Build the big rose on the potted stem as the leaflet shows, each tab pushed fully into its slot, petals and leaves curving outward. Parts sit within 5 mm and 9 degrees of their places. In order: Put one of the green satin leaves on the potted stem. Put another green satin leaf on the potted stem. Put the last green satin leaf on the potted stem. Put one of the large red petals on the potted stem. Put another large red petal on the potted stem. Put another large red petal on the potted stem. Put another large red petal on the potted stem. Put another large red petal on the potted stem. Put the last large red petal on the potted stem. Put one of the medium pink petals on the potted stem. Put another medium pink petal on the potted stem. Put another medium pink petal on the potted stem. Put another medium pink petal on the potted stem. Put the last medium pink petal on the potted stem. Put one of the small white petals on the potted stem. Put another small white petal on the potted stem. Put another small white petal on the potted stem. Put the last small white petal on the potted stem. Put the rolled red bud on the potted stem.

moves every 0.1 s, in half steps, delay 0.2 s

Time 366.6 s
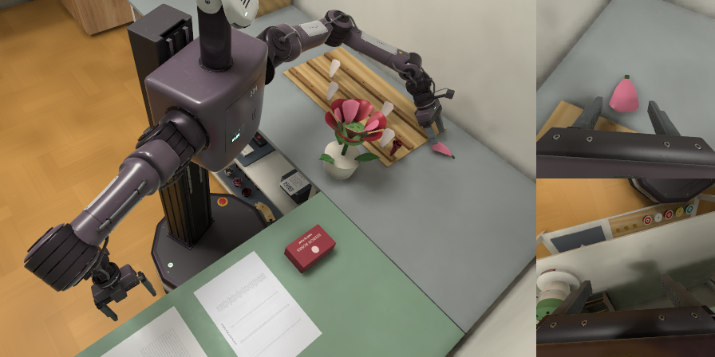C554 R430785340536591478582481554110e426661321 L678755489553572455439495421072e570681536

L497500501501500498500
hold
L498498499500500500500
L506504497499496502500
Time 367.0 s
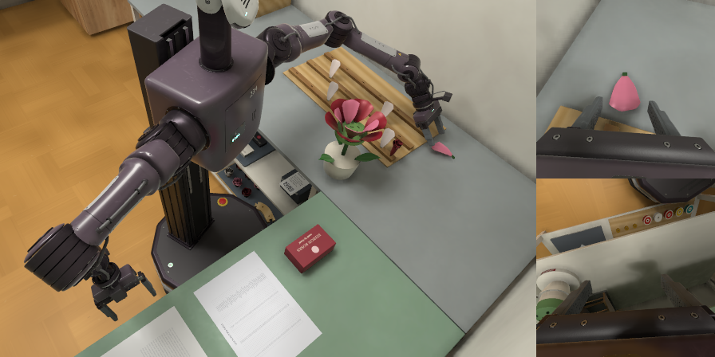C554 R430785340536591478582481554110e426661321 L677756489552572454434499425072e570682535

L517516491498490503500e518508478
L519524488496490502500
L513524489497494501500
L506522494
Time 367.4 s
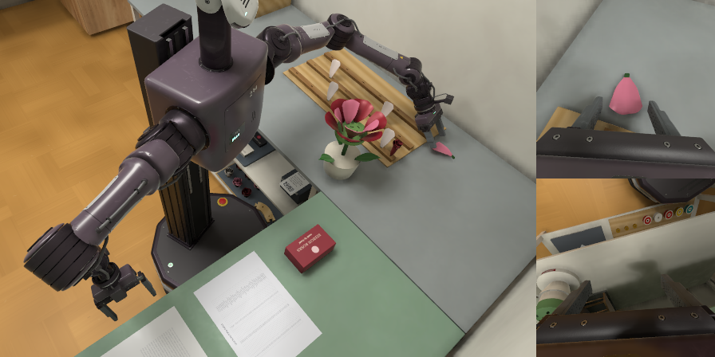C554 R430785340536591478582481554110e426661321 L680759488553572455438498422072e572683533

L502516497
L500508500
hold
L498498499
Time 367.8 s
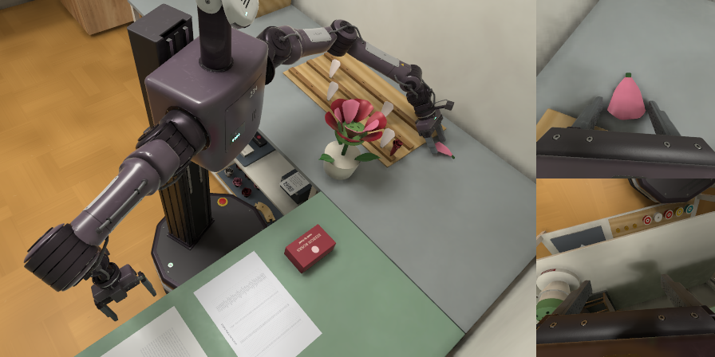C554 R430785340536591478582481554110e426661321 L681764486554572456439497421072e574685529

L498498499500500500463
hold
hold
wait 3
L498496499
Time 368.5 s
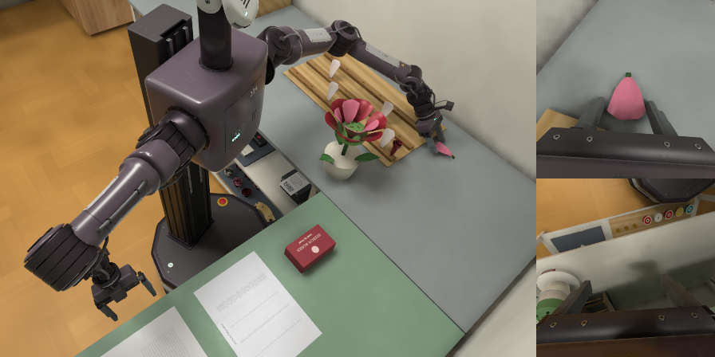C554 R430785340536591478582481554110e426661321 L681764486554572456439497421061e574686529

L497484501
L499470502
L497462501
L497462501
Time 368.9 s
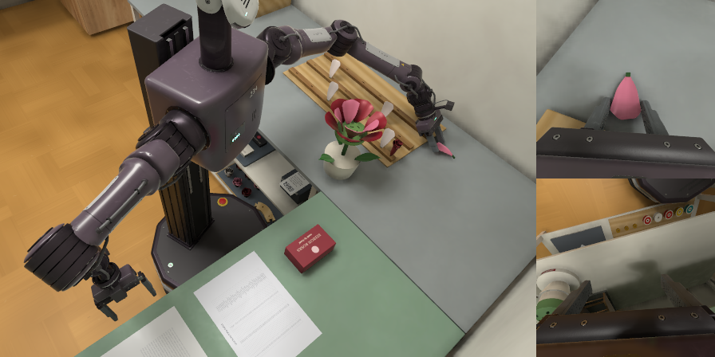C554 R430785340536591478582481554110e426661321 L681763486554572456439497421047e574685530

L498476499
hold
hold
L497500501500500500495
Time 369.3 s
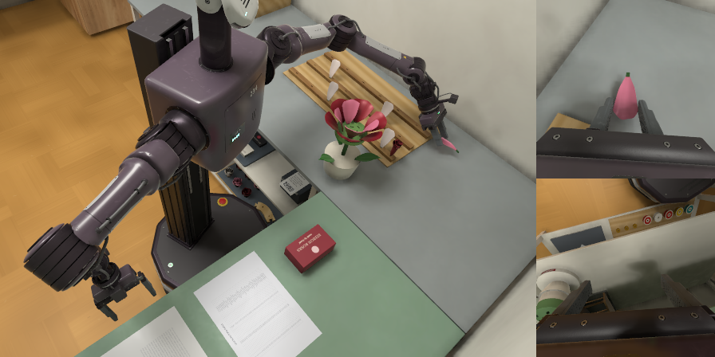C554 R430785340536591478582481554110e426661321 L681756486554572456439497421039e573682531

L497498501
R497494501 L499492502
R497486501e500486500 L499484502e501486498
R499478502e500476500 L497476501e501476498
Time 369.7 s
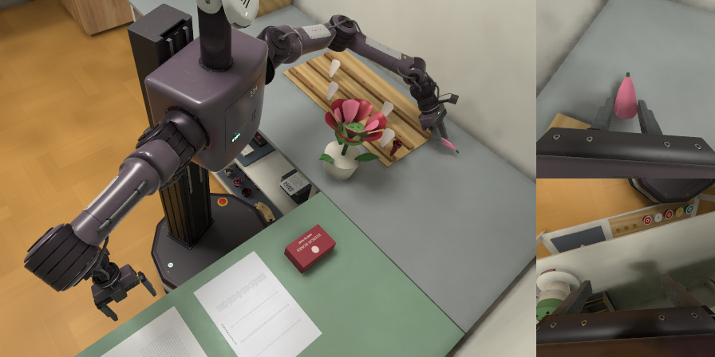C554 R430785340536591478582481554110e426661321 L681756486554572456439497421038e573682531

R500472500e500468500 L497468501e502468497
R497464501e500462500 L497460501e502462497
R497456501e500454500 L498452499e501458498
R500448500e505450499 L498448499e500458500
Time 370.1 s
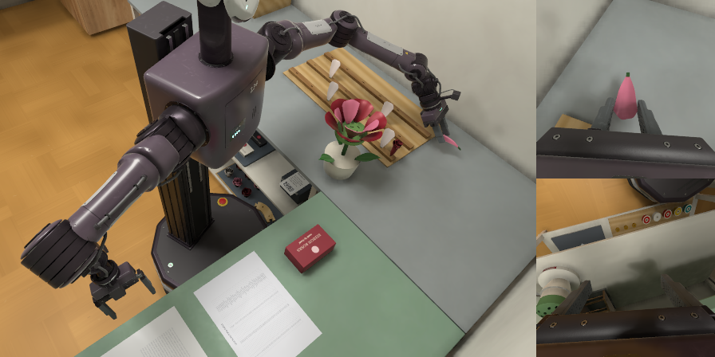C554 R430781340536591478582481554110e426656321 L681751486554572456439497421037e573677532

R500450500e508454498 L497450501e500460500
R497456501e504456498 L497454501e501458498
R498458499e500458500 L498458499e502458497
R497456501e500456500 L498454499e502458497
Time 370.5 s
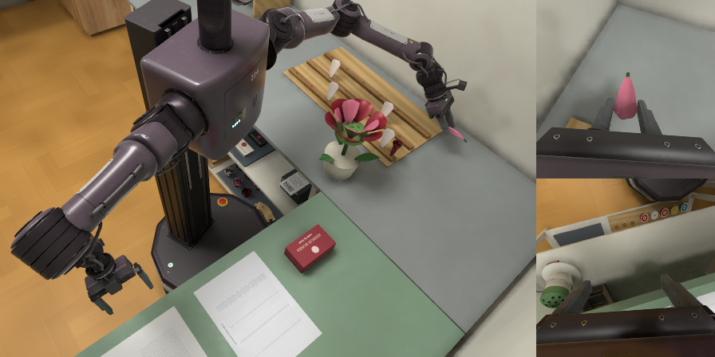C554 R430770340536591478582481554110e427646320 L681740486554572456439497421036e573668532

R497456501e500456500 L497454501e501458498
R500458500e500456500 L497454501e501458498
R500458500e500456500 L497454501e502458497
R499456502e500456500 L498454499e502456497
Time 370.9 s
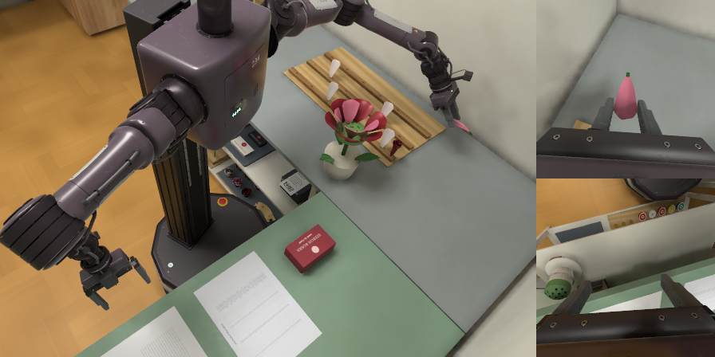C554 R430760340536591478582481554110e427636320 L681730486554572456439497421036e573658532

R497456501e500454500 L500454500e502456497
R497460501e500458500 L499458502e502460497
R498458499e501458498 L497458501e501460498
R498456499e503456499 L497456498e501458498
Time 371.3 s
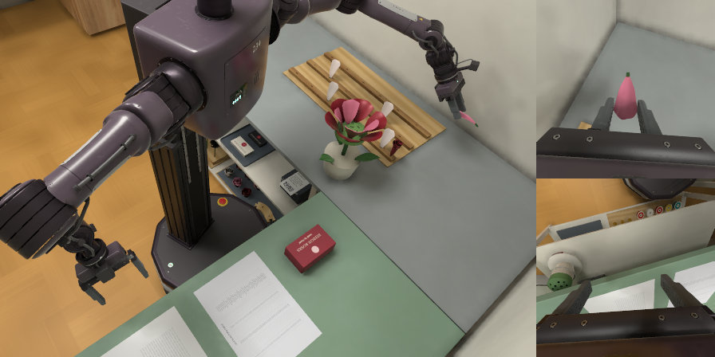C554 R430750340536591478582481554110e427626321 L682720486554572456439497421036e573648532

R499460502e500458500 L497458501e502460497
R499458502e500458500 L497456501e501460498
R497458501e502456501 L497456501e501460498
R498462499e500462500 L497460501e502464497
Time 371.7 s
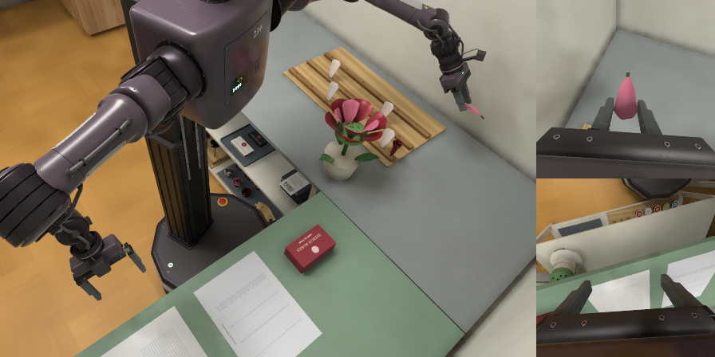C554 R430741340536591478582481554110e427617320 L682711486554572456439497421036e573639532

R498462499e501460498 L497458501e502462497
R497460501e500458500 L498458499e502458497
R497460501e500458500 L498458499e502460497
R499458502e500458500 L497456501e501460498
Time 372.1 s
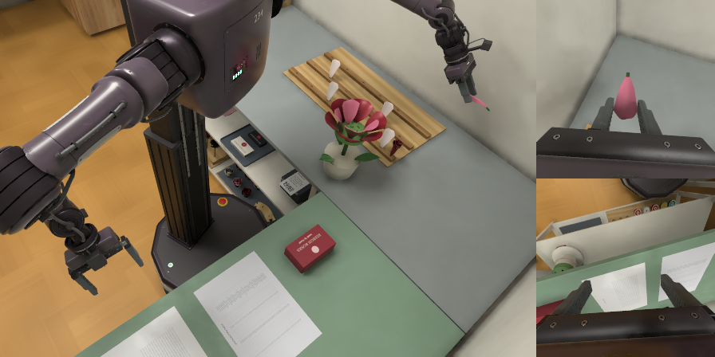C554 R430732340536591478582481554110e427608320 L681702486553572456439497421036e573630532

R497458501e500458500 L497456501e501460498
R498462499e500460500 L497460501e502462497
R498468499e497462501 L497466501e503464495
R497476501e495470501 L497474501e503468495
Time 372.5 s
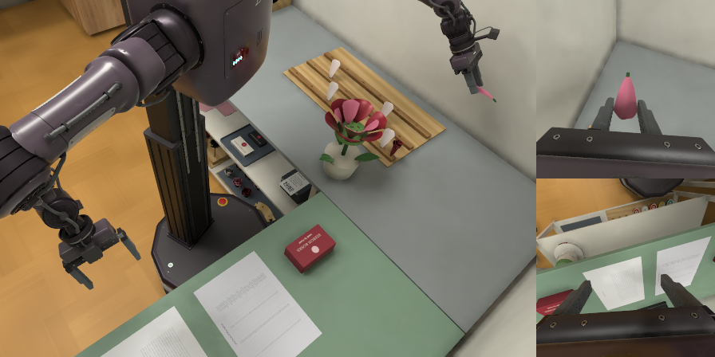C554 R430723340536591478582481554110e427599321 L682693486554572456439497421036e573621532

R499484502e497480501 L497482501e505480496
R497492501
R498496499
hold
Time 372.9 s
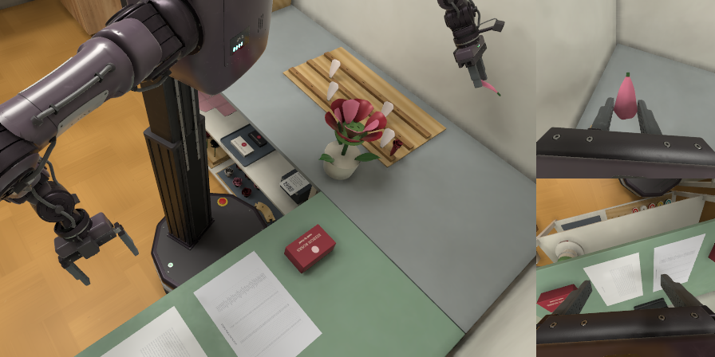C554 R430717340536591478582481554110e425593321 L681688486553572456439497421036e573614531

hold
hold
L468512511502490513505
L437528521502480524500
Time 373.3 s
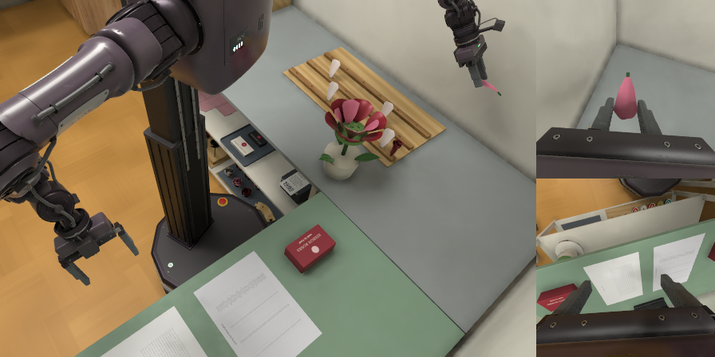C554 R430717340536591478582481554110e426592321 L682687486554572456439497421036e573614531

L413542530501472533500
L401550535505468540500
L395554536505466542500
L396554534503466543500
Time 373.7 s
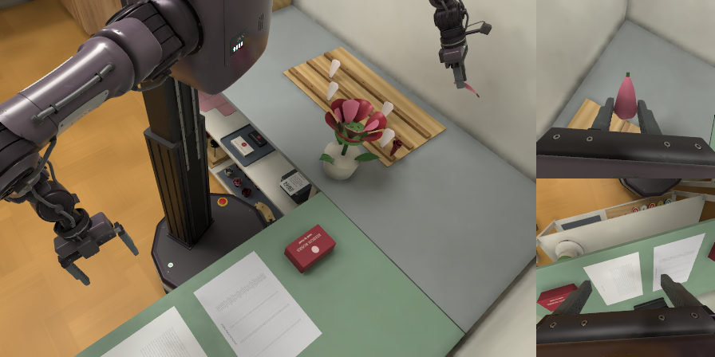C554 R430717340536591478582481554110e426592321 L667695492545583466455487411036e569612536

L396554534503466543500
L395554533504468544500
L395554533504468541500
L395552533504466541500
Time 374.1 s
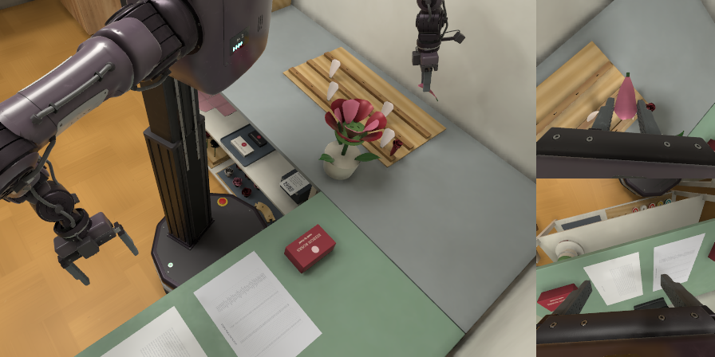C554 R430717340536591478582481554110e426592321 L644707500523595478485481403035e566610540

L393554532504466541500
L397554530504468541500
L398556528504468541500
L399556529504468541500
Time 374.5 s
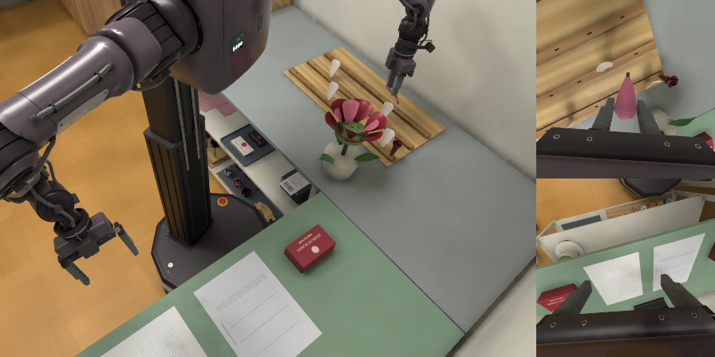C554 R430717340536591478582481554110e426592321 L621720507497599483517484403035e565611541

L404558530503470539500
L413560526503472534500
L432554518502478524500
L458544513503486515500
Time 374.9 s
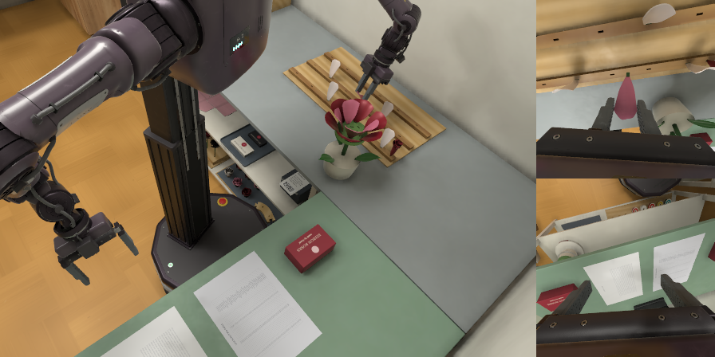C554 R430717340536591478582481554110e426592321 L600733514471594482543496410035e566617539

L480524507500494507500
L493506500
hold
hold
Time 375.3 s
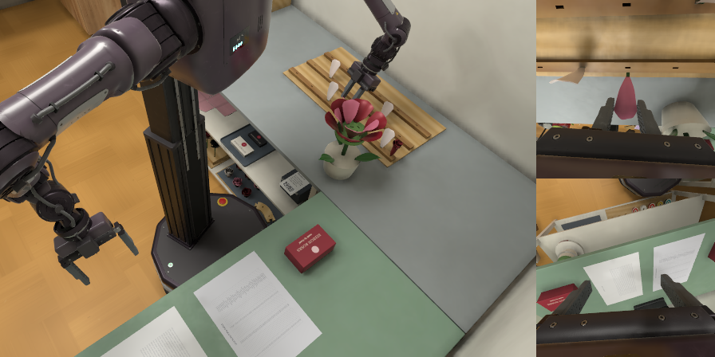C554 R430717340536591478582481554110e426592321 L592741516463591480551502414035e566624535

L499498502500500500500
hold
L498506499
L497516501503504499500
L498518503
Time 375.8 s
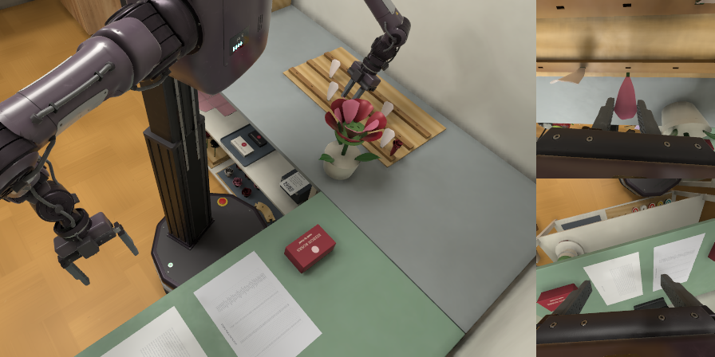C554 R430717340536591478582481554110e426592321 L592741516463591480551502414035e566624535

L499508502501502498500
L497506501
L497512501
L497518501
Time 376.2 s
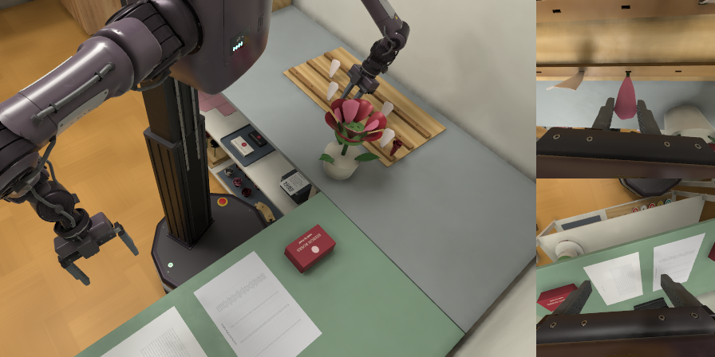C554 R430717340536591478582481554110e426592321 L592744517463591482549503413035e567626533

L500518500
L500514500
hold
hold
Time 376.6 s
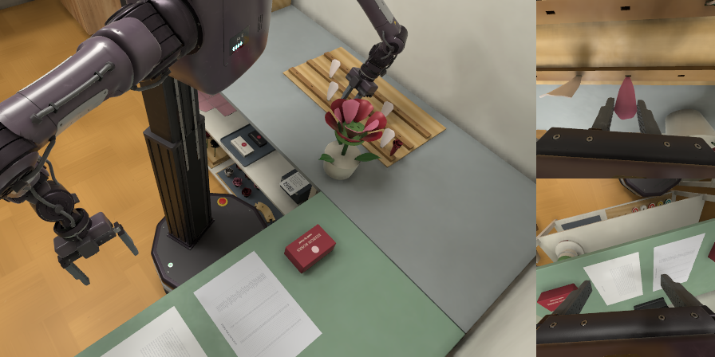C554 R430717340536591478582481554110e426592321 L592748517463591482549503413035e568629531

hold
hold
L499500502500500500490
L500500500500500500528
hold
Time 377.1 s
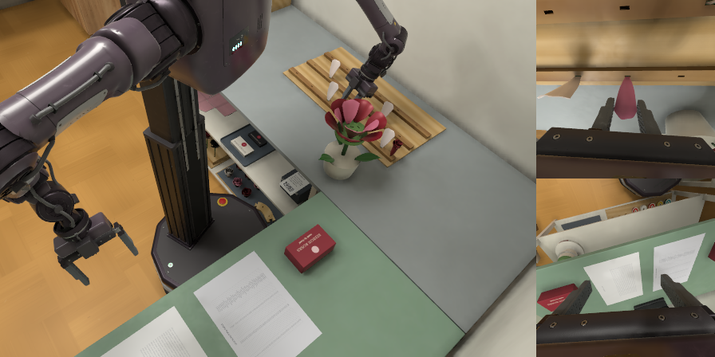C554 R430717340536591478582481554110e426592321 L592748516463591482549503413035e568629531

hold
hold
L497498501
hold
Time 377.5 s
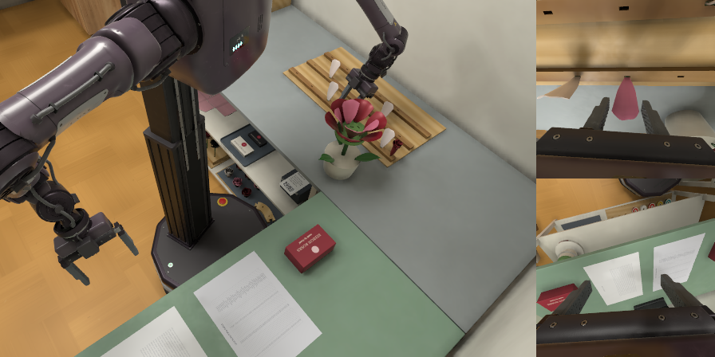C554 R430717340536591478582481554110e426592321 L592748516463591482549503413058e568629530

L499494502
L506480506
L512464507501496498460e501470514
L507458504503480490500
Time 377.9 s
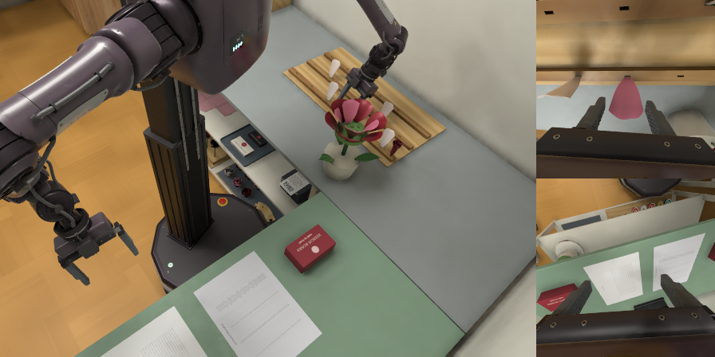C554 R430717340536591478582481554110e426592321 L593747516463591482549503413063e568629531

L499460497507462483500
L494464494510448478500
L494472490511442474500
L494480490512440472500
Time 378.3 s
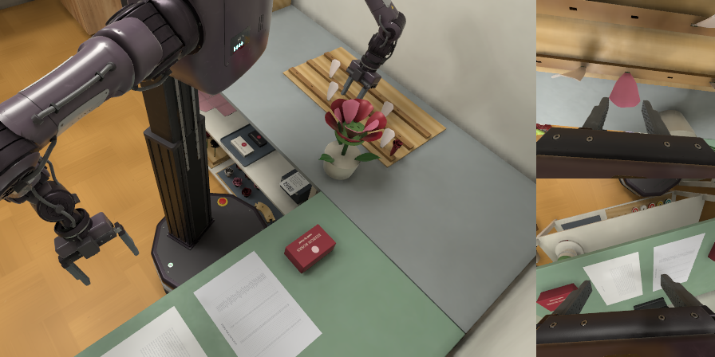C554 R430717340536591478582481554110e426592321 L594739517475595480566501425045e564618540

L494486490511438474500
L493490492511438474500
L493494496512438472500
L492498498512438472500
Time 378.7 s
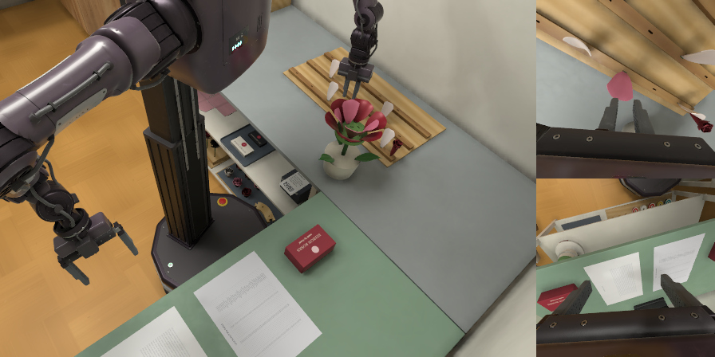C554 R430717340536591478582481554110e426592321 L593735515504599484592490462023e557604548

L491502499511438474500
L491506499511438474500
L488512500512438475500
L489518498513440473500
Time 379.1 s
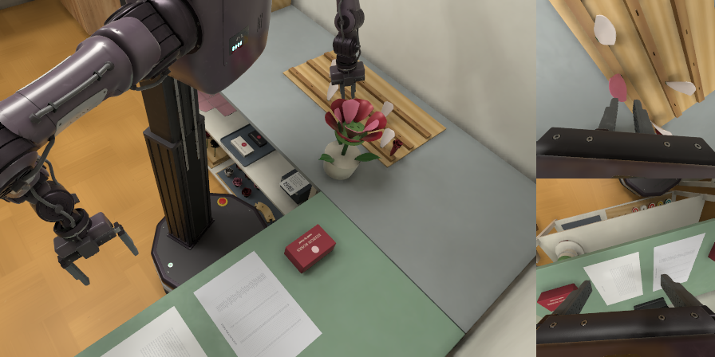C554 R430717340536591478582481554110e426592321 L592735514529596500596471507023e556601548

L490522501512442475500
L489526503509452480500
L492526502509466484500
L495516501505482491500
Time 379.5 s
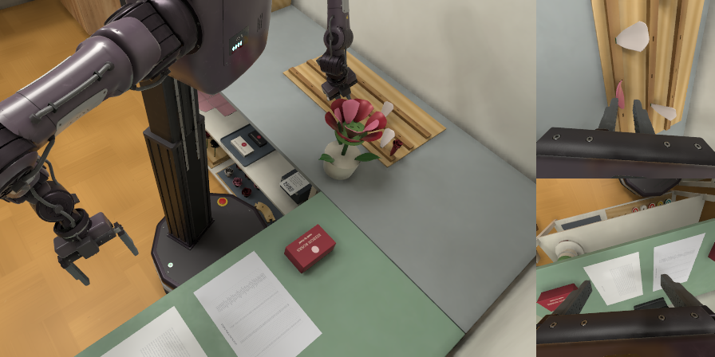C554 R430717340536591478582481554110e426592321 L589739514541588524576452544023e558612546

hold
hold
hold
hold
hold
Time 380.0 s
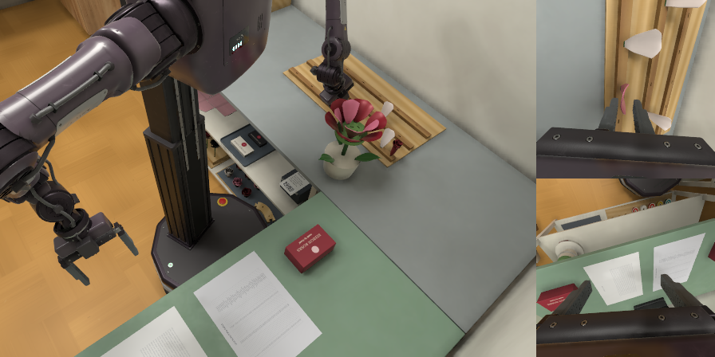C554 R430717340536591478582481554110e426592321 L588742514542585532568447551023e558620544

L503502502
hold
hold
hold
L502512504
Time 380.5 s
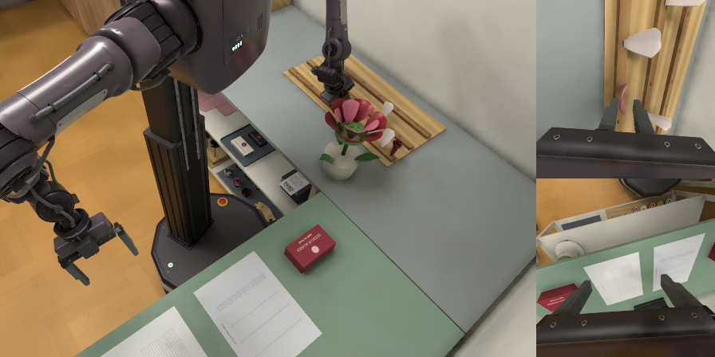C554 R430717340536591478582481554110e426592321 L589743514542585532568447551023e558620544

L508524510498498499500
L510526511e508512491
L508522510
L509516505
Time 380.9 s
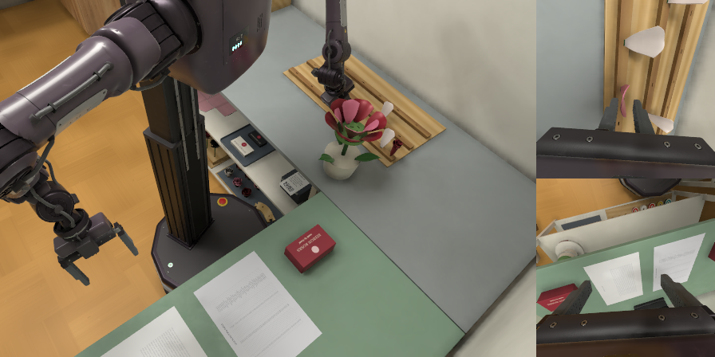C554 R430717340536591478582481554110e426592321 L590745515542585532568447551023e558622543

L503510506
L501504505
hold
L498500499
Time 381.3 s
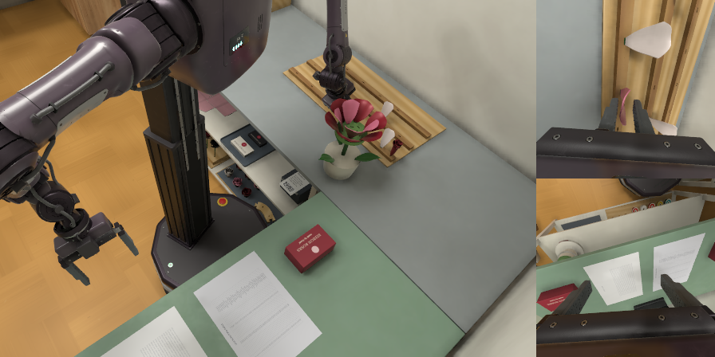C554 R430717340536591478582481554110e426592321 L592749516542585532568447552023e559624541

L498500499499500502477
hold
hold
hold
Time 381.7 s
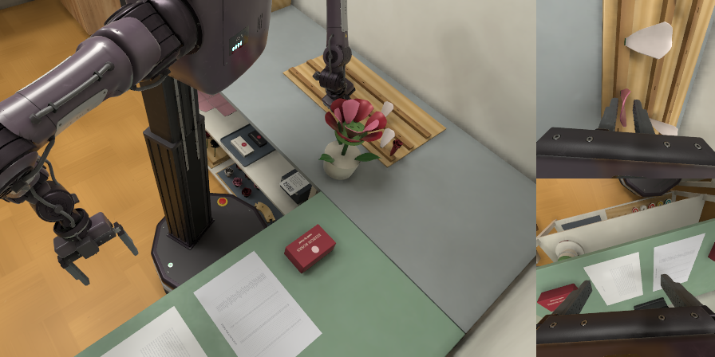C554 R430717340536591478582481554110e426592321 L592750516542585531568448552023e559624541

hold
hold
L497500501
L500488500
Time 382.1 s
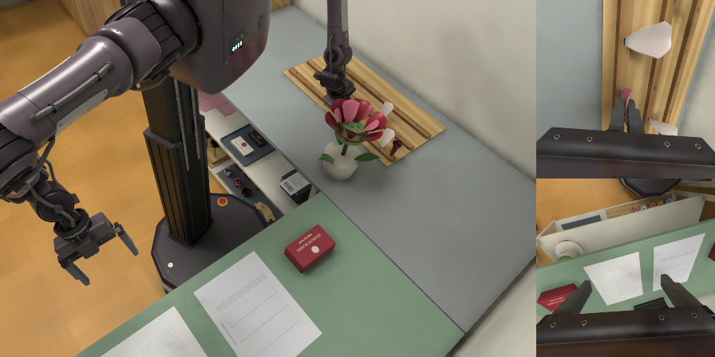C554 R430717340536591478582481554110e426592321 L592749516541585532568448552004e559624541

L500474500
L499466502
L497466501
L497478501
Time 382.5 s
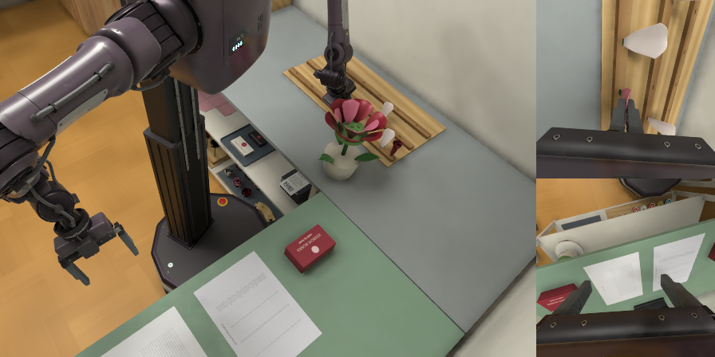C554 R430717340536591478582481554110e426592321 L592748516541586531568448552003e559622542

hold
hold
hold
L500464496501510503500
